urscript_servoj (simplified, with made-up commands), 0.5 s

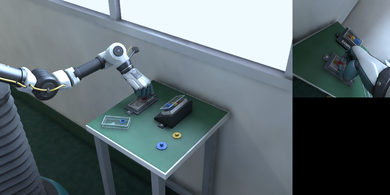R joints 46 -5 53 -43 -83 75, 627 -291 822, 2 -6 -100, 33 -94 7, 1, tips 19 34 106, 19 56 108, 7 45 62, -10 43 56, -22 42 50. Torso joints 313. Base. Camera 27 -1250 1649, 43 68 -59, 82 -57 -5
servoj([0.7954, -0.0851, 0.9184, -0.7497, -1.4489, 1.3020])
rq_move(252)
set_thumb([0.019, 0.034, 0.106])
set_index([0.019, 0.056, 0.108])
set_middle([0.007, 0.045, 0.062])
set_ring([-0.010, 0.043, 0.056])
set_little([-0.022, 0.042, 0.050])
set_torso([0.313])
set_base([0.000, 0.000, 0.0000])

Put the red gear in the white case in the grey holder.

servoj([0.7941, -0.0846, 0.9024, -0.7505, -1.4352, 1.3139])
rq_move(255)
set_thumb([0.019, 0.040, 0.104])
set_index([0.020, 0.051, 0.105])
set_middle([0.007, 0.045, 0.063])
set_little([-0.021, 0.041, 0.051])
set_base([0.000, 0.000, 0.0001])
